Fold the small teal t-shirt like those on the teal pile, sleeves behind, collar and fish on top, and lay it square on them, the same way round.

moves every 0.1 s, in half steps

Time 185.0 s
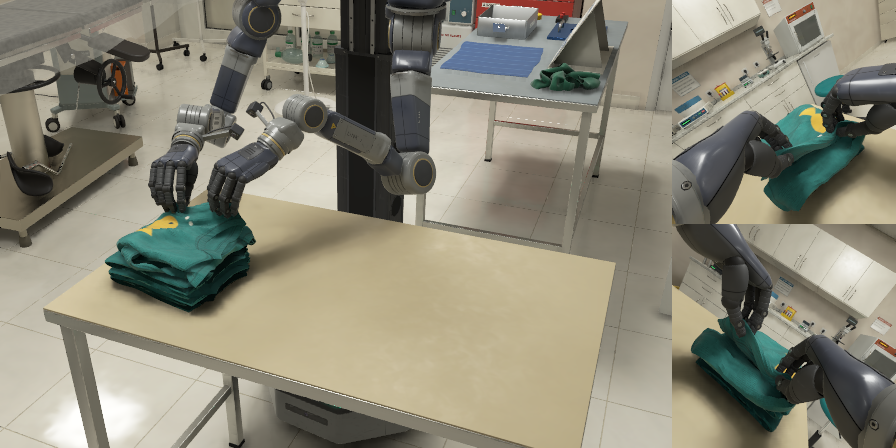C528 R421657568501581442485443419001t516543622i521558625m504558624r488555621l472557609e419660692 L443651556463592488563535570001t516460624i521443626m504444625r488449622l472448609e536658608

R497500495 L496490483513500497500
L496492483513500499500
R498498498 L495490485511500498500e495478468
R498500498 L497490485511500498500
R498500498t500507498 L498492483509500498500
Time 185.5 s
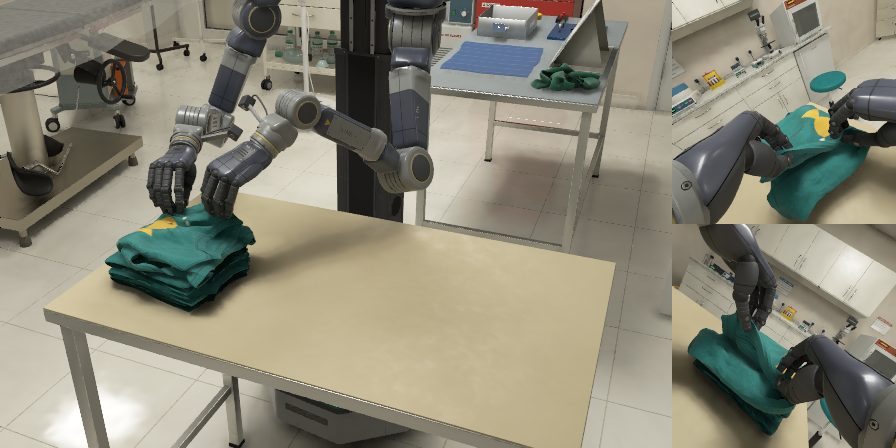C528 R420657567501581442485443420001t516543622i521559625m504558624r488555621l472557609e418660690 L441648551465594500564524573001t516460624i521443626m504444625r488449622l472448609e533652600

R498500500 L497494485507502497500
L499494487506500499500
R498500502m501497499r500499500l500499500 L500496492506500499500
R498500502500500502500 L501496494
R500500502
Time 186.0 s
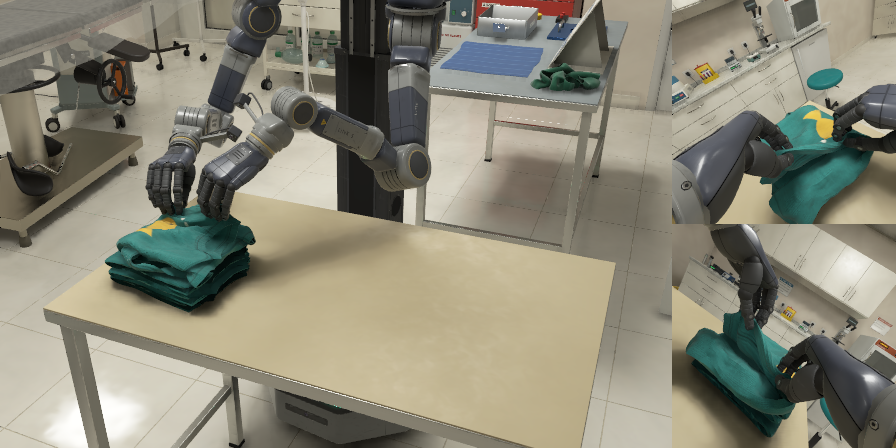C528 R420657566501581441485442420001t517543622i521560625m504558625r488554621l472556609e418660690 L440648549466594505565519574001t516460624i521443626m504444625r488449621l472448609e531649596

Rm500497499
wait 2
R498498500
R497496497
R497496495500500500500t499503499i500494499m500498500r500502500l500502500
R499496496t499494501i500499500m500502500r499506500l500506500
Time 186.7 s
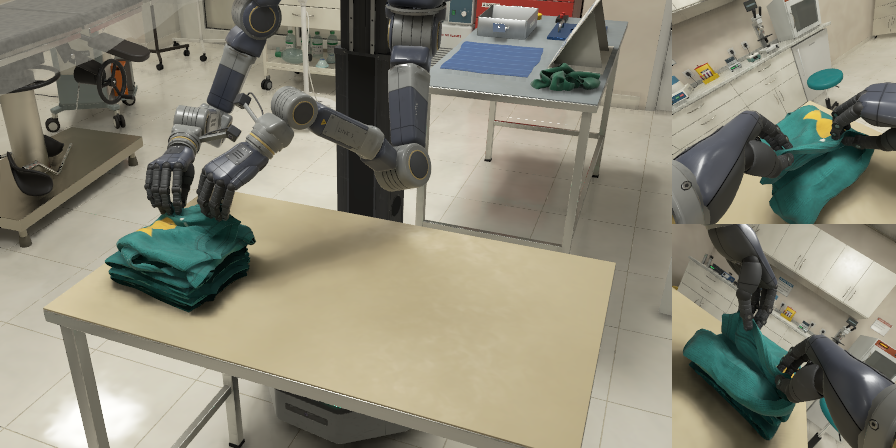C528 R420657565501581441485442420001t517543622i521560625m504558625r488554621l472556609e417659689 L440648549466594505565519574001t516460624i521443626m504444625r488449621l472448609e531649596

R498494498t498488502i500502500m500505500r500509500l500507500
R500494498r500507500l500507500
R502494498t499488501i500507500m500506500r500507500l500508500
R502492498t500494500i500504500r500504500l500505500
R502492498t500494500i500506500m500506500r500506500l500506500
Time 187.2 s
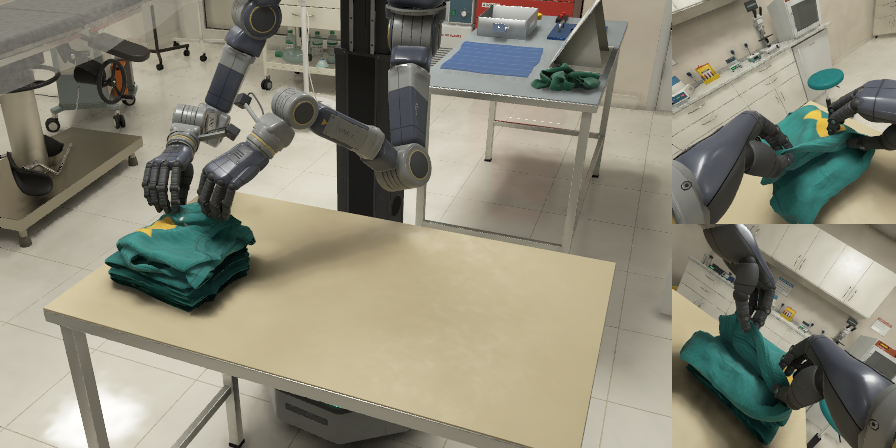C528 R419656564501581442485442420022t515529624i521565625m504564625r488565621l472567609e416658688 L440648548466594505565520574001t516460624i521443626m504444625r488449621l472448609e531649596

R502492500
R504492501498500498500t500495500i500505500m500506500r500506500l500506500
R503492503
R505492503499502496500t500494500i500505500m500505500r500505500l500505500
R505490505499502496500l500504500
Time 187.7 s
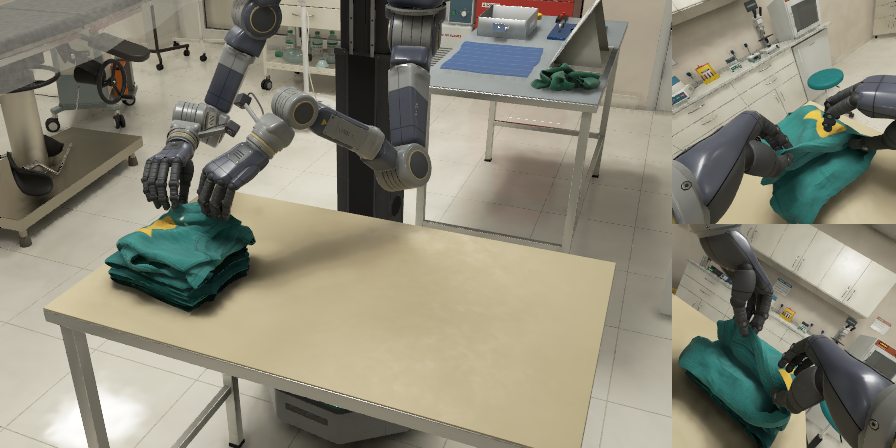C528 R420654564502581441483442420034t515523624i521571625m504572625r488572621l472574609e416658687 L440648548466594505565520574001t516460624i521443626m504444625r488449621l472448609e531649596

R507490506497500495500t500494500i500505500m500505500r500505500l500505500
R507490506i500504500
R509490506498502498500t500495500i500505500m500505500r500505500l500505500
R509490506499502496500
R509492504497500495500t500495500i500505500m500505500r500505500l501505500
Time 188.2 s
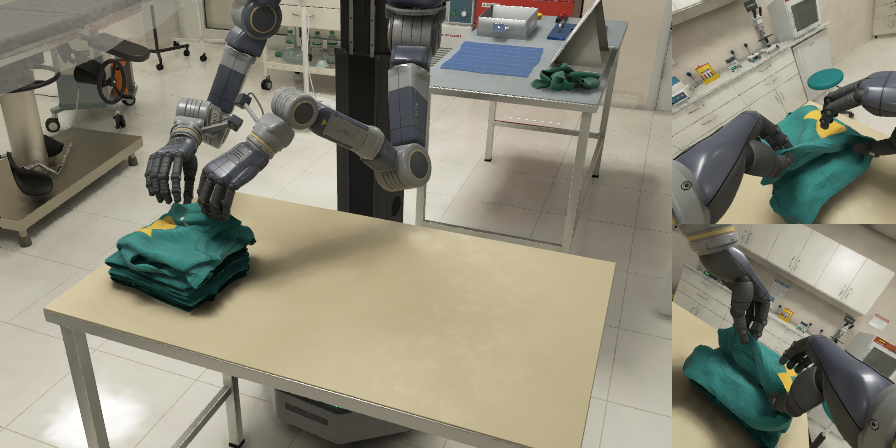C528 R422651565505580440480441421048t515516624i521578625m504578625r488579621l472581609e417659688 L440648548466594505565520574001t516460624i521443626m504444625r488449621l472448609e531649596

R509494504497500495500
R509496506497502493500t500494500i500506500m500505500r500506500l500505500
R507498504497502493500t500497500i500503500r500503500l500503500
R509500504497502493500t501494500i500506500m500506500r500506500l500504500
R509502504498502491500t501497500i500503500m500503500r500503500
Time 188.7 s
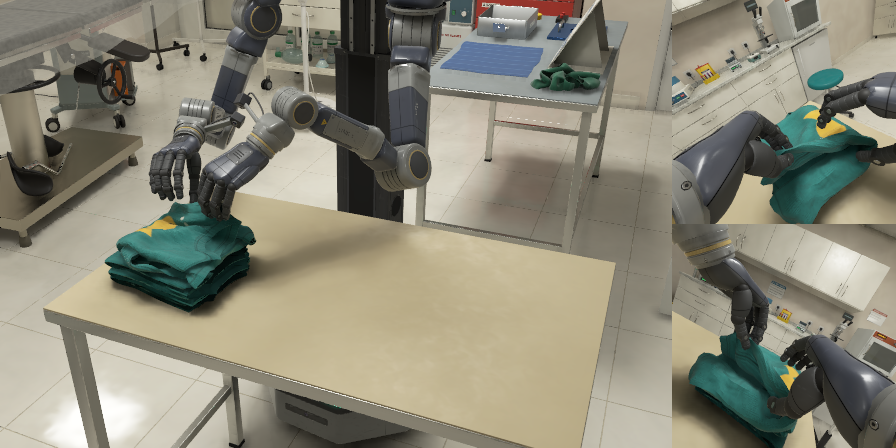C528 R424651566509578438476441423060t515510624i521584625m504585625r488585621l472587609e420661689 L440648548466594505565520574001t516460624i521443626m504444625r488449621l472448609e531649596

R509502504498502489500t500494500i500506500m500506500r500506500l500505499
R512502503498502489500t500497500i500503500m500503500r500503500l500502500
R512502503496502491500t500494500i500506500m500506500r500506500l500505498
R512502503496502491500t500497500i500502500m500502500r500502500l500502499
R512502503496502491500t500493500i500506500m500506500r500506500l500506498
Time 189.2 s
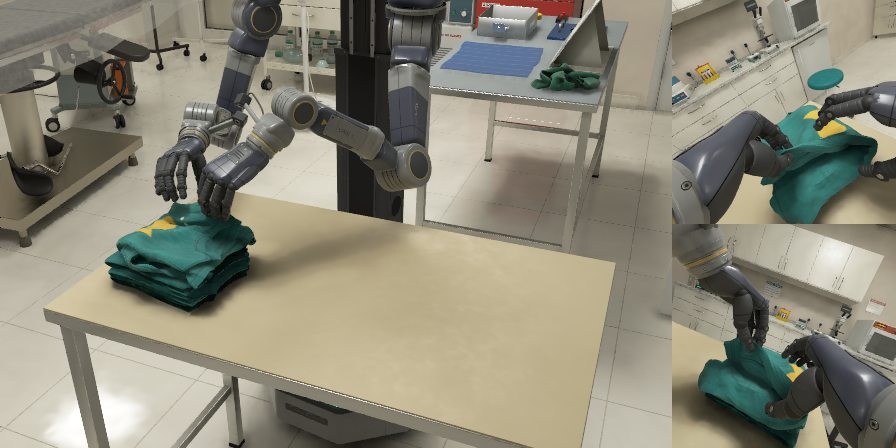C528 R427652566515575435469442425075t515502624i522592625m504592625r487592622l472593608e424662690 L440648548466594505565520574001t516460624i521443626m504444625r488449621l472448609e531649596

R512504501498502491500t500497500i499503500m500503500r500503500l500503499
R511506498498500491500t500494500i499506500m500506500r500506500l500505498
R509506496499500494500t500497500i500503500m500503500r500503500l500502499
R509508496t500495500i500505500m500505500r500505500l500503498
R512512494
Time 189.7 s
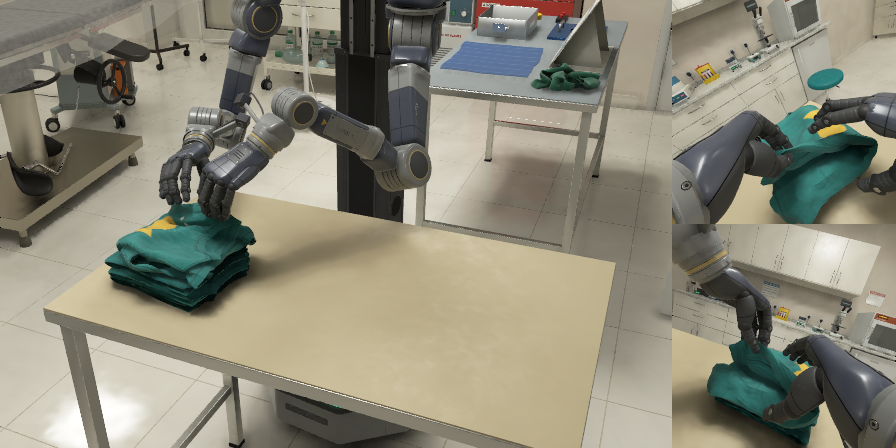C528 R430653565519573434464443426088t515496624i521598625m504598625r487598622l472598605e427663690 L440648548466594505565520574001t516460624i521443626m504444625r488449621l472448609e531649596

R512516492t500496500i500504500m500505500r500504500l500504498
R512516491t500497500r500503500
R510518490500500498500t500497499i500503499m500504500r500504500l500503499
R510518490t500497499i500502499m500503500r500504500l500502499
R509516490t500497499i500503499m500504500r500504500l500502499
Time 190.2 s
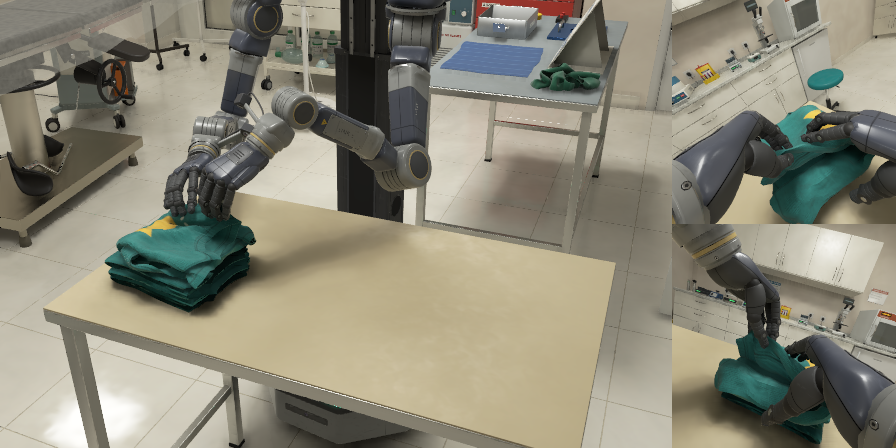C528 R433658562520573435464443426096t515490624i521601626m504604625r487605622l472603603e428663689 L440648548466594505565520574001t516460624i521443626m504444625r488449621l472448609e531649596

R504514491
R501514494
R501512494498500502500
R501510494495500503500
R501508494495500503500
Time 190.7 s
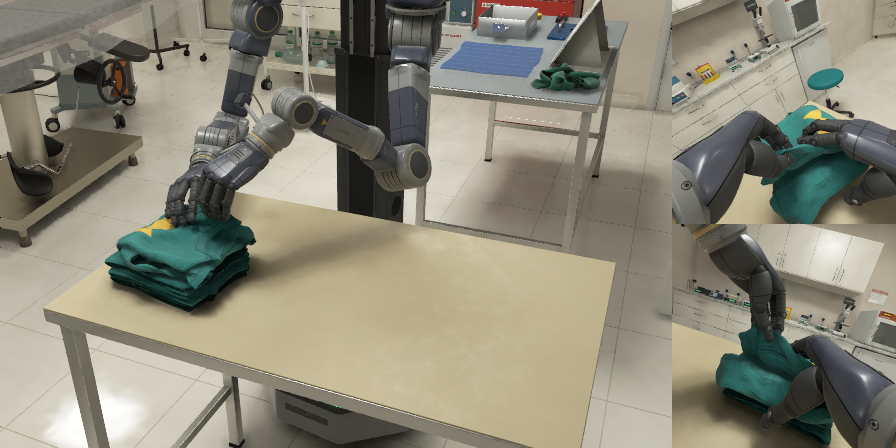C528 R433662560519572433465442427096t515488623i521606624m504607625r487607622l472604602e428664688 L440648548466594505565520574001t516460624i521443626m504444625r488449621l472448609e531649596

R499504494495502503500
R497500493496502501500
R495498493494502501500
R496498491493500503500
R496498489495500503500
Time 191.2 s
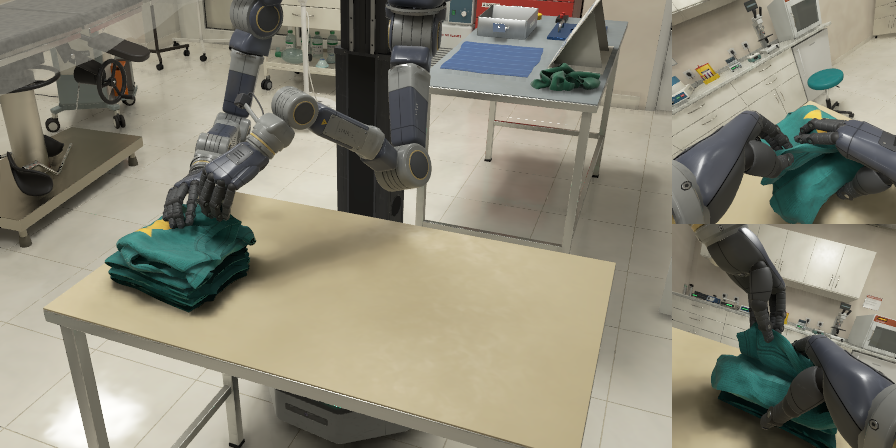C528 R433663557517569430465438430096t515488623i521606624m504607625r487607622l472604602e429664687 L440648548466594505565520574001t516460624i521443626m504444625r488449621l472448609e531649596

R494494490495502503500
R497496495
hold
hold
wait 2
R500494502
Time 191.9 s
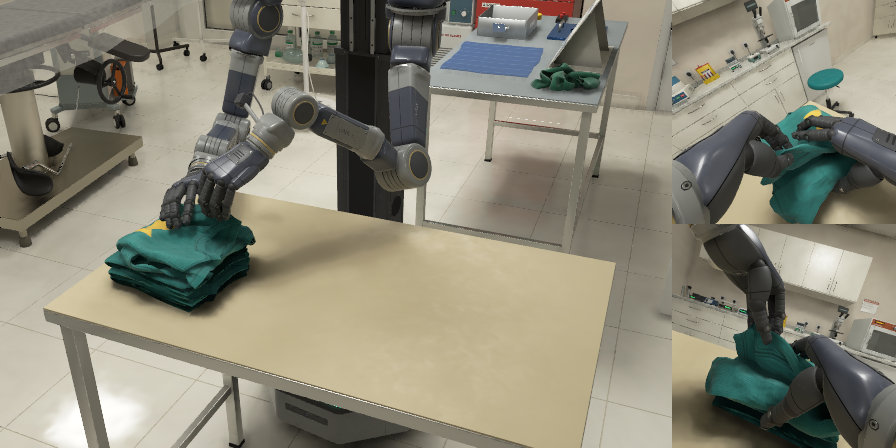C528 R432662555515568428465436432096t515488623i521606624m504607625r487607622l472604602e429663686 L440648548466594505565520574001t516460624i521443626m504444625r488449621l472448609e531649596

R500490502498500502500
R502488502
R502486502
R502482500498500502500
R500480500
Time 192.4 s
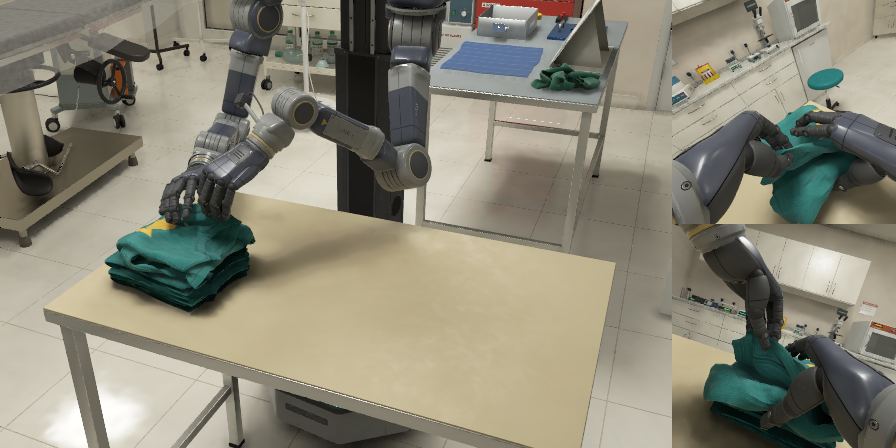C528 R432659555515567427466434433096t515488623i521606624m504607625r487607622l472604602e429663685 L440648548466594505565520574001t516460624i521443626m504444625r488449621l472448609e531649596

R502480500498500500500
R502478502
R502476500502500500500e482492490
R500474498504500499500
R500478498507500497500
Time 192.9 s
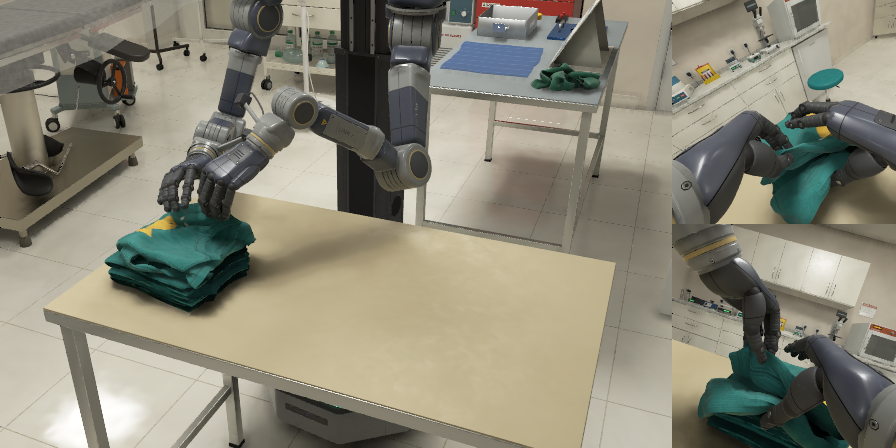C528 R432653555515568428465435432096t515488623i521606624m504607625r487607622l472604602e426662683 L440648548466594505565520574001t516460624i521443626m504444625r488449621l472448609e531649596

R502482498507498495500
R500484498507498495500
R500488498507498497500
R501490494507498497500
R499492494507498497500
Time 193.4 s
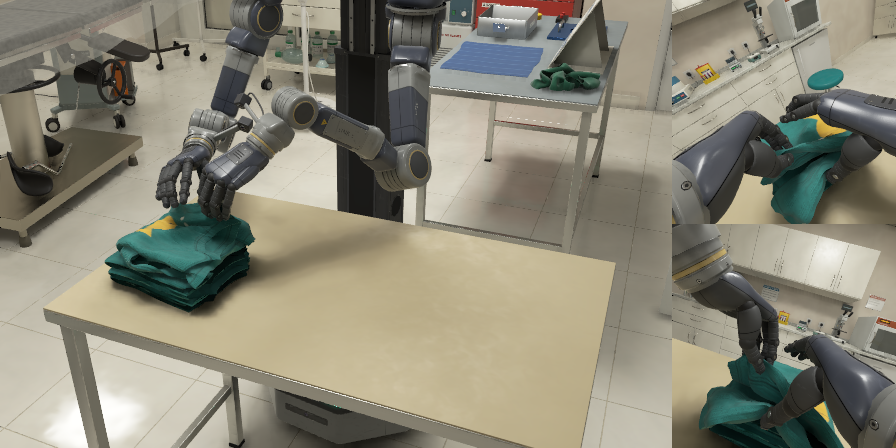C528 R432650554518572433464441427096t515488623i521606624m504607625r487607622l472604602e421659679 L440648548466594505565520574001t516460624i521443626m504444625r488449621l472448609e531649596

R497494493505500497500
R497496495504500499500
R497496495504500499500
hold
R500498498
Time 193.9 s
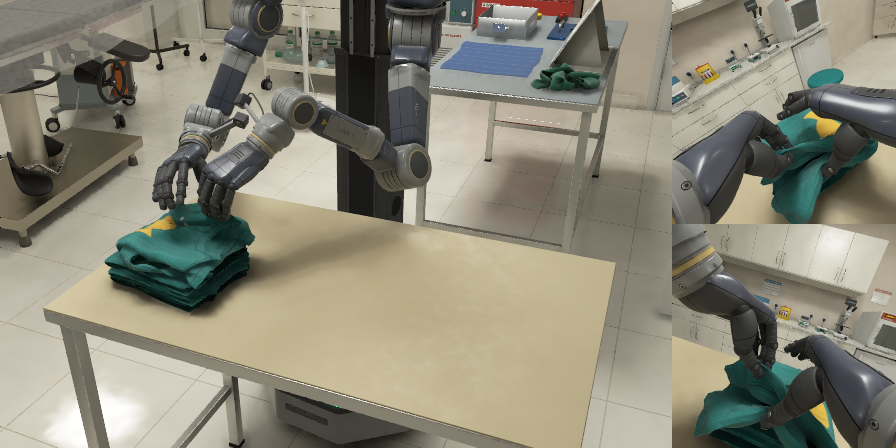C528 R431649552520574436464445425096t515488623i521606624m504607625r487607622l472604602e418657676 L440648548466594505565520574001t516460624i521443626m504444625r488449621l472448609e531649596

R500498500500498500500
hold
hold
R502500502498500498500
R502500500499500496500 L500498500
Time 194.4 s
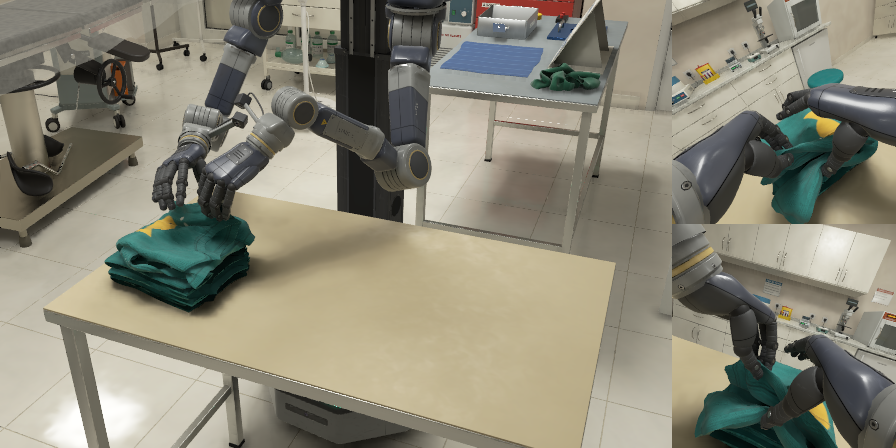C528 R431649552521574436464445424096t515488623i521606624m504607625r487607622l472604602e418657676 L440648548466594505565520574001t516460624i521443626m504444625r488449621l472448609e531649596

R502500500497500495500 L500496498
R502500500497500495500
R502502500497500493500 L502496498
R502502498495500493500 L500496498
R502502498494500492500 L500496498
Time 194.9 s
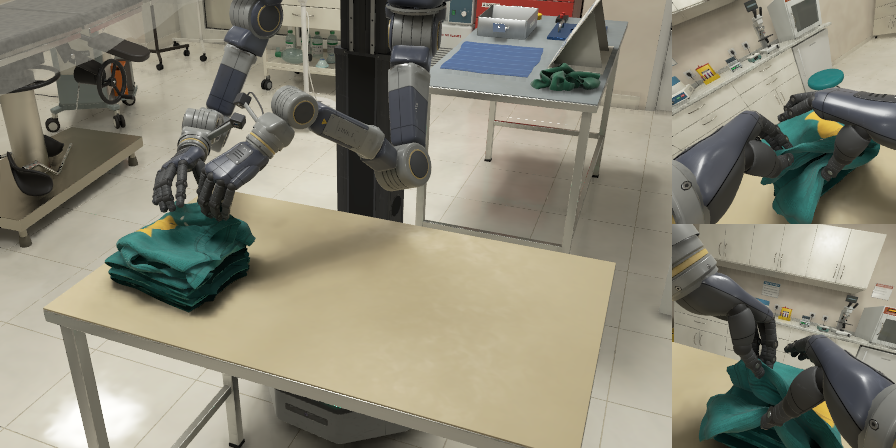C528 R432649551525571434461445426096t515488623i521606624m504607625r487607622l472604602e419657676 L440647547466594505565520574001t516460624i521443626m504444625r488449621l472448609e531649596

R504500499494500490500 L500494498
R502500498496500491500
R504500499496498491500 L502496498
R504500499494498490500 L502498500
R502502498494500490500
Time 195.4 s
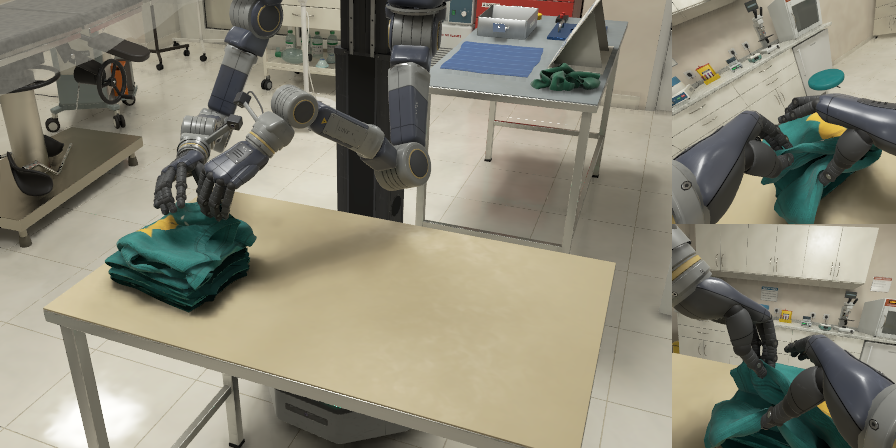C528 R433650550532565431457445428096t515488623i521606624m504607625r487607622l472604602e420658678 L440646547466594505565520574001t516460624i521443626m504444625r488449621l472448609e531648595

R504500499494500490500
R507500497492498488500
R507500497492498488500
R505500497494500490500
R507500497494500490500
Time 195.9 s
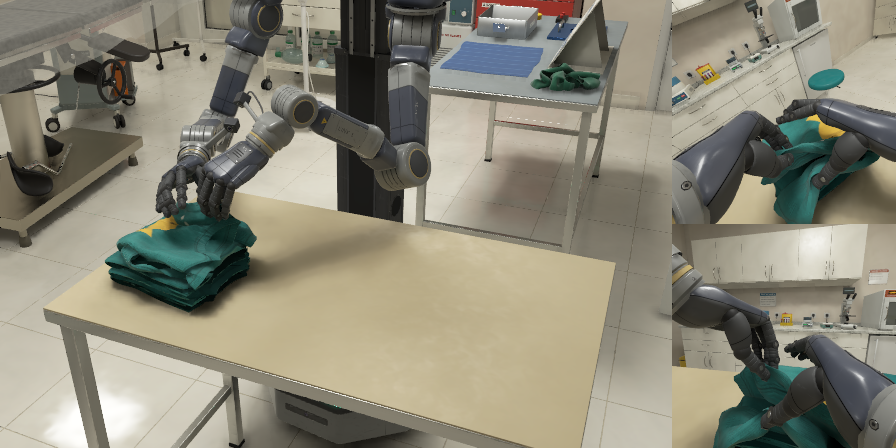C528 R434650549538557428452446431096t515488623i521606624m504607625r487607622l472604602e421659678 L440647547466594505565520574001t516460624i521443626m504444625r488449621l472448609e531648595

R507500497494500490500
R507500497494500490500
R507500495494498490500
R506498493494498490500
R502498490496500491500
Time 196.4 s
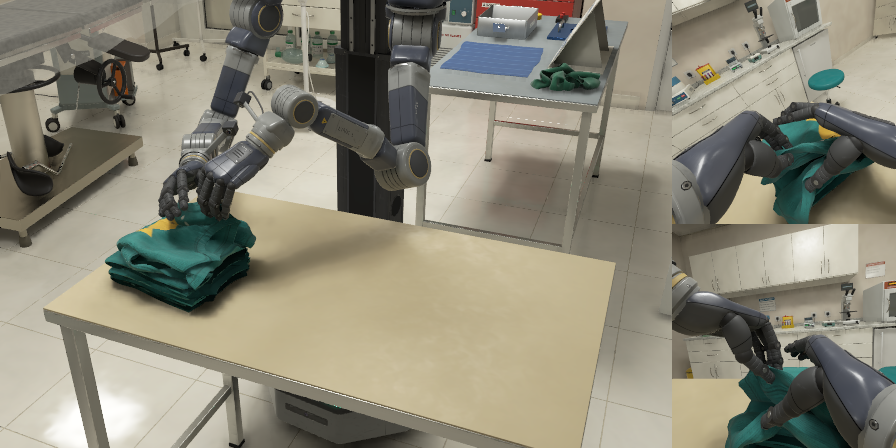C528 R436650547544549425447447434096t515488623i521606624m504607625r487607622l472604602e422659678 L440647547466594505565520574001t516460624i521443626m504444625r488449621l472448609e531648595

R501496488496500491500
R499496487495500493500
R497498487497500493500
R496502489497500493500
R496502489497500495500
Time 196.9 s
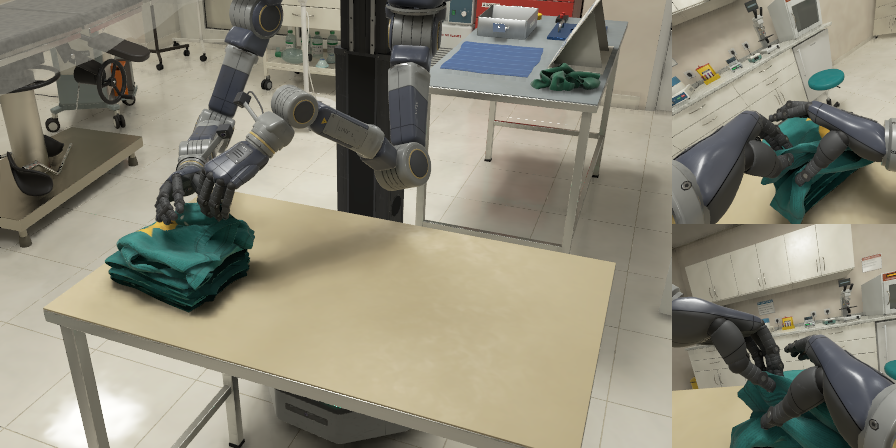C528 R435649543548543424443449436096t515488623i521606624m504607625r487607622l472604602e421658675 L440647547466594505565520574001t516460624i521443626m504444625r488449621l472448609e531648595

R496502491
R497502495498500498500
hold
hold
R502498502
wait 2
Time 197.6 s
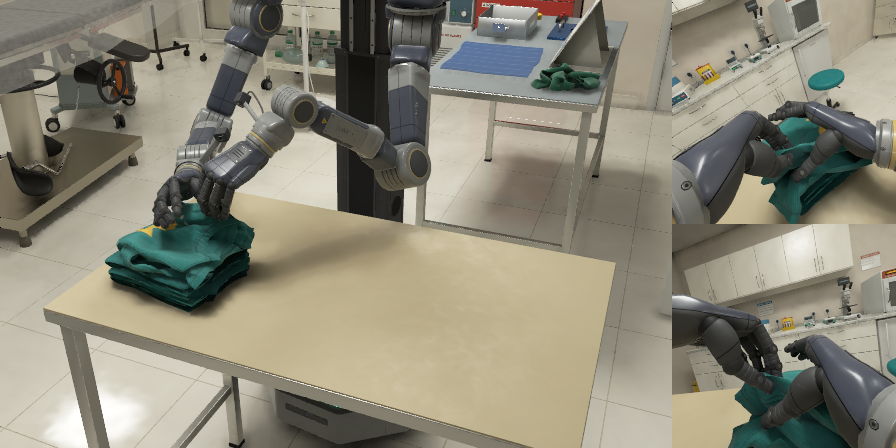C528 R435650541548542423442449436096t515488623i521606624m504607625r487607622l472604602e420657674 L440647547466594505565520574001t516460624i521443626m504444625r488449621l472448609e531648595

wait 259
R500502500
R500506500
R500506500
R498504502
R497498503502500502500 L502500502498500500500
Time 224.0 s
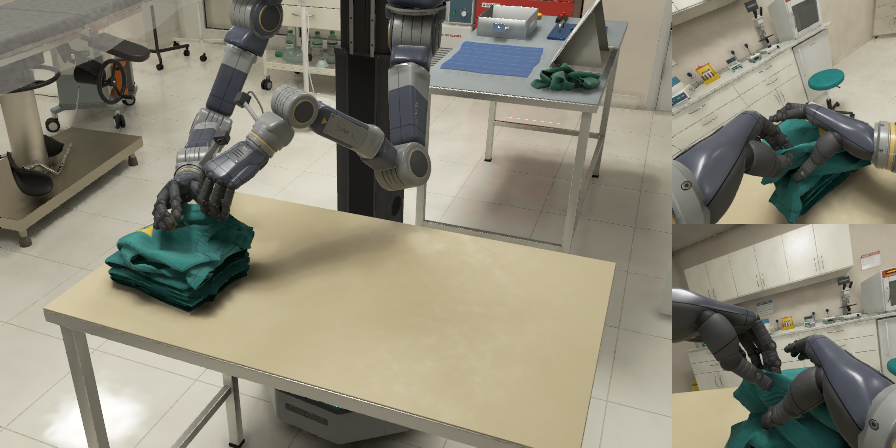C528 R434651541548542423442449436096t515488623i521606624m504607625r487607622l472604602e419656674 L440647547466594505565520574001t516460624i521443626m504444625r488449621l472448609e531648595

R497494505 L503500505498500502500
R494490509502500502500 L504502509498500502500
R491492510502500502500 L504504511498500502500
R490490510499500504500 L504504511498500502500
R489492512501500504500 L506504512496500501500
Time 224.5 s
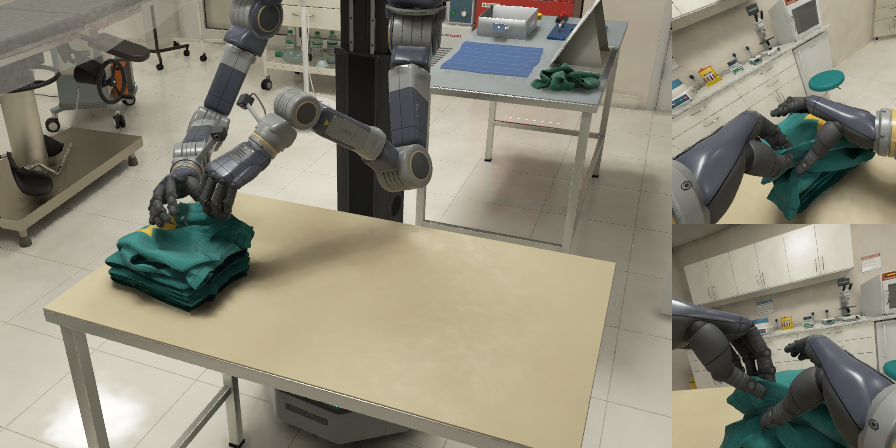C528 R432650543547544424444448436096t515488623i521606624m504607625r487607622l472604602e417656675 L441648549465594503564522573001t516460624i521443626m504444625r488449621l472448609e532650597

R487494513 L506506512496500501500
R491494514501500504500 L506510512496500501500
R488494516503500507500 L504512511496500501500
R488496518503500507500 L505514513495500503500
R487496520503500505500 L505512513
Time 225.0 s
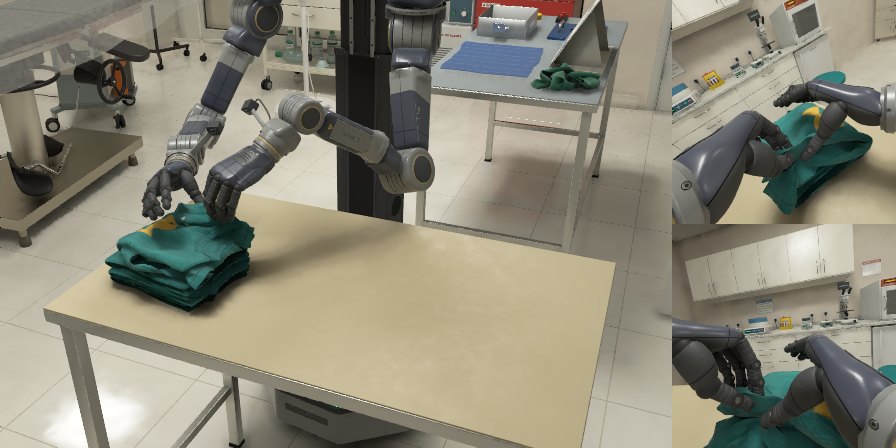C528 R428649546545548424446447435096t515488623i521606624m504607625r487607622l472604602e414655679 L442651551463593498564526572001t516460624i521443626m504444625r488449621l472448609e534654602

R489498520503500505500 L503512513496500501500
R491498521503500507500 L504510511493500503500
R491500523504500509500 L504510509491500504500
R492498525506498510500e478490517 L504510509489500504500
R494498525506498510500e478490517 L504508509489500504500
